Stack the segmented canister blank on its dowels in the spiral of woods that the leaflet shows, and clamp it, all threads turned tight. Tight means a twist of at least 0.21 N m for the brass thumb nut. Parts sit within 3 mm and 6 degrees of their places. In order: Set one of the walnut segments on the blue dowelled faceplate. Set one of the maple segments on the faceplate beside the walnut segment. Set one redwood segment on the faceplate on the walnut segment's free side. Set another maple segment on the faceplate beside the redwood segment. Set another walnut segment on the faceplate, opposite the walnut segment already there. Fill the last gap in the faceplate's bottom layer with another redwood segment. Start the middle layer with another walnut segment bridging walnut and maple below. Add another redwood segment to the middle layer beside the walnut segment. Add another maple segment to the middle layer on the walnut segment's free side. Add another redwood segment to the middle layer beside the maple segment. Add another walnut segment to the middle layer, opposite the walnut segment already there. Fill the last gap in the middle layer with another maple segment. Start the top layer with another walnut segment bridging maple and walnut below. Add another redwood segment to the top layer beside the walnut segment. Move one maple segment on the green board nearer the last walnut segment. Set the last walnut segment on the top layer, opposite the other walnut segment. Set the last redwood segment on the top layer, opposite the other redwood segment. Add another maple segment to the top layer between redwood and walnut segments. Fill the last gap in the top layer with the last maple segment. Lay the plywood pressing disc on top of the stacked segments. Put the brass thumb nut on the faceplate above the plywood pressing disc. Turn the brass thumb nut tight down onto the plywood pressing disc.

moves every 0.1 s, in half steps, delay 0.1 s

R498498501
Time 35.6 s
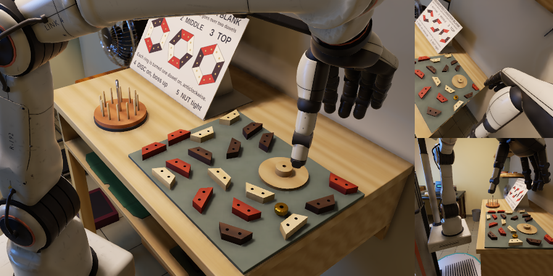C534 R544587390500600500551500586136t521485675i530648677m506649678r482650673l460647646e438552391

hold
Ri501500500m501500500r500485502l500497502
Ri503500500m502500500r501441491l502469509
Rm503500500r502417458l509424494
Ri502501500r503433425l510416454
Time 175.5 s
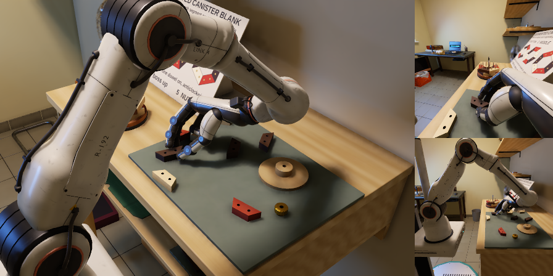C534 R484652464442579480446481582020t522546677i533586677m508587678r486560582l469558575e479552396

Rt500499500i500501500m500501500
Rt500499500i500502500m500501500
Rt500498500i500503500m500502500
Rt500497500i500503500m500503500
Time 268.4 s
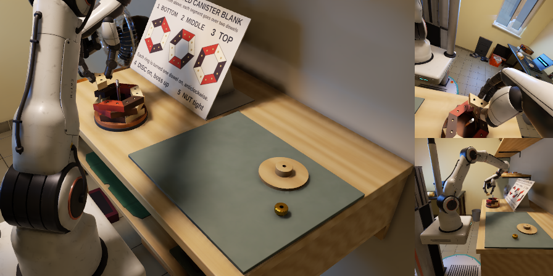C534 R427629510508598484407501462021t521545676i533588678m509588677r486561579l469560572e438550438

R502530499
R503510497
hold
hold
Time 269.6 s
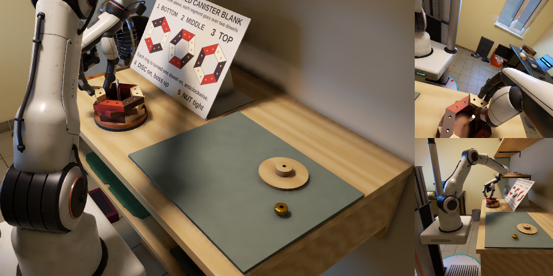C534 R427637510506598483408499462021t521545676i533588678m509588677r486561579l469560572e439551439

R500508497
R499508498
R499508498
R499508498
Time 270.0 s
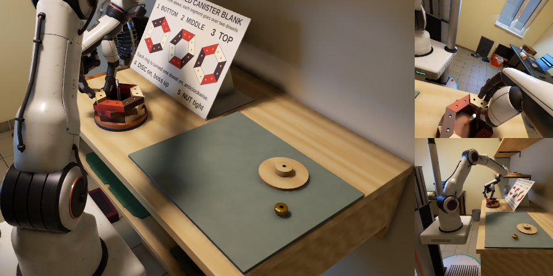C534 R427639511506598483408499462021t521545676i533588678m509587677r486561579l469560572e439552439

R499508498
R499508498
R500508497
hold
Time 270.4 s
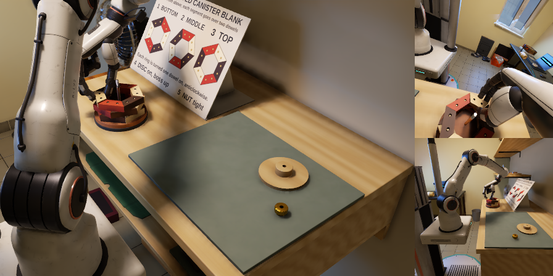C534 R427641511506598483408499462021t522545676i533588678m509587677r486561579l469560572e439552440

hold
R499500498
hold
Rt500510498i500496499m500496499
Rt500503500i500499500m500499500
R500498497t500499500i500501500m500501500
R500496497i500501500m500501500
R500492497t500499500i500502500m500502500
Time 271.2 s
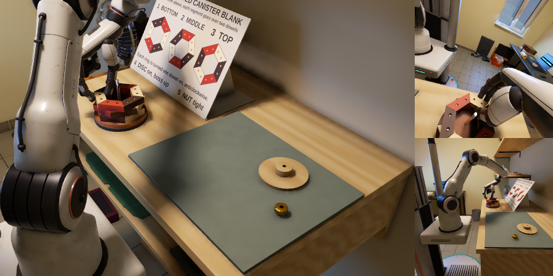C534 R427641511506598483408499462024t522543677i534589678m509588677r486561579l469560572e439552440

R500466497t500498500i500503500m500503500
R503438497t500497500i500503500m500503500
R516420491501506502500m500503500r500499502l500499502
R535420480503512500500t500498500i500502500m500502500r500495505l501497507
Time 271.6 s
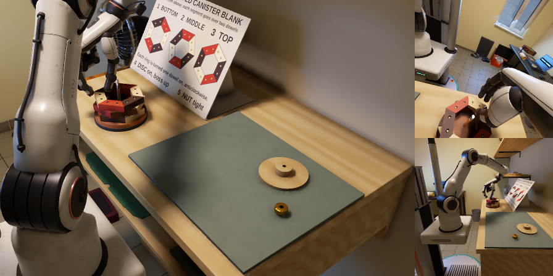C534 R427632510506598484407499462030t522541677i534592678m509592677r486561579l469560572e439550437

R563444466503520500500m500502500r500497508l500498505
R587474454501526502500t500498500i500503500m500503500r500499505l502497505
R600496447501530502500t500492500i500508500m500508500r500500503l501498504
R597502447503530500500t500491500i500508500m500508500r500500503l501498504
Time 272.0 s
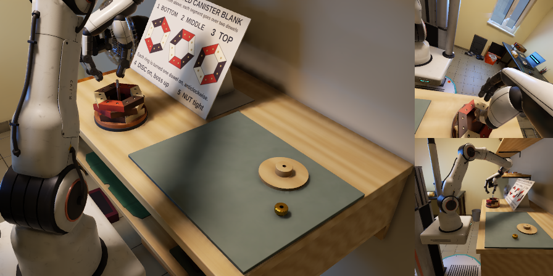C534 R442623503502599486403499478035t521538677i534595678m509595677r486557587l470556579e444544425

R597508447502530499500t500494500r500500503l500500503
R597512447503530497500r500500503l501500502
R596516449503528497500r500500503l501501502
R596518446503528497500r500500503
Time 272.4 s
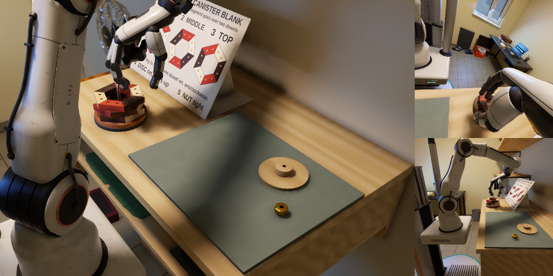C534 R463625492499599488400499501050t521531677i534602678m509602677r486557591l470555583e449541415

R596518449503528497500
R596516449503528497500
R596518449503530497500
R596518449503530497500
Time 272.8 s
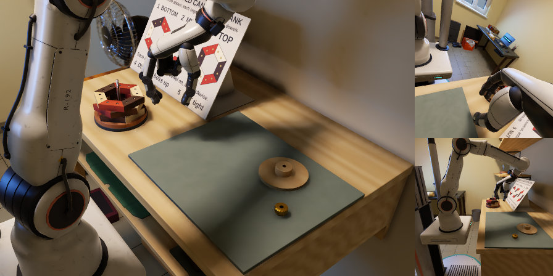C534 R484629481497600492403499523050t521531677i534602678m509602677r486557593l470556584e453540410

R596518449503528497500
R593518448503528495500
R593518448503528495500
R594518450503528495500
